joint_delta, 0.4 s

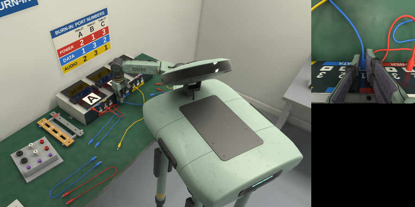R joints 39 106 -89 97 106 -90 32, 734 94 52, -1 0 -100, -43 90 0, 12. Torso joints 594. Base. Camera -450 467 1125, 66 -34 -67, -45 -89 1

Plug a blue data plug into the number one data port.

R505499503506498504501514 B500500500
